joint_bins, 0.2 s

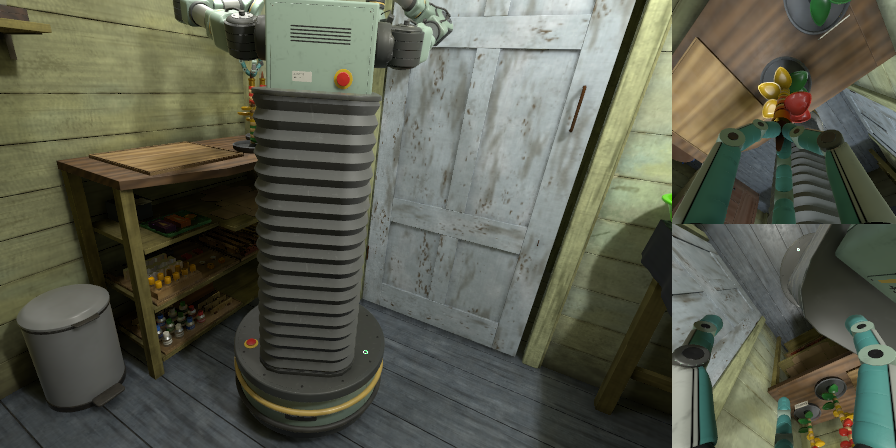R joints 103 27 -49 140 -98 139 162, 238 -139 1171, 0 0 -100, 0 100 0, 142, tips 0 -82 147, 71 41 147, -71 41 147. L joints 112 48 -98 88 -121 125 -42, 517 325 1116, -1 3 -100, 79 -61 -3, 6, tips 0 6 145, 10 -7 145, -12 -7 147. Torso joints 382. Base. Camera -1017 -82 1117, 92 1 -39, 4 -100 6

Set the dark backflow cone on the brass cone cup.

128 128 128 128 128 128 128 255 128 128 128 128 128 128 128 128 128 130 127 127 127 128 129 127 0 128 128 129 128 128 128 128 128 128 128 128 128 128
